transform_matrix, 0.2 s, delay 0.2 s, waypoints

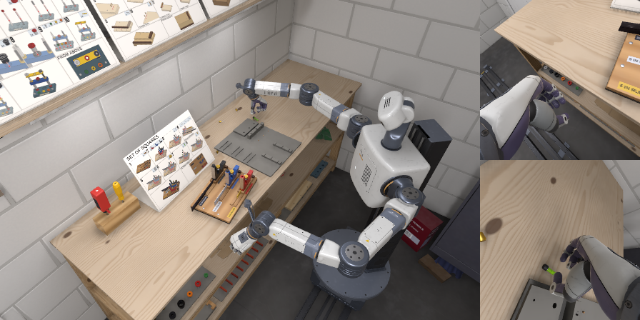R 465 -687 38, 11 20 -97, -78 -59 -21, 12, tips 17 28 106, 18 66 108, 7 43 74, -10 40 66, -21 39 59. L 690 153 28, -13 -40 -91, -94 -25 24, 18, tips 15 -31 124, 21 -64 125, 4 -63 125, -12 -64 122, -27 -66 110. Base. Camera 805 922 1253, -10 -71 -70, -99 15 -1
right matrix: 0.612 -0.783 0.113 0.465 -0.786 -0.586 0.197 -0.687 -0.087 -0.209 -0.974 0.038; gripper: 0.012; thumb: 0.017 0.028 0.106; index: 0.018 0.066 0.108; middle: 0.007 0.043 0.074; ring: -0.010 0.040 0.066; little: -0.021 0.039 0.059
left matrix: 0.324 -0.937 -0.130 0.690 -0.882 -0.250 -0.399 0.153 0.341 0.244 -0.908 0.028; gripper: 0.018; thumb: 0.015 -0.031 0.124; index: 0.021 -0.064 0.125; middle: 0.004 -0.063 0.125; ring: -0.012 -0.064 0.122; little: -0.027 -0.066 0.110
base: 0.000 0.000 0.000

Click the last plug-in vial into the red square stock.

right matrix: 0.614 -0.781 0.114 0.473 -0.785 -0.588 0.197 -0.690 -0.087 -0.210 -0.974 0.020; gripper: 0.013; thumb: 0.017 0.027 0.107; little: -0.021 0.039 0.060
base: 0.000 0.000 -0.001
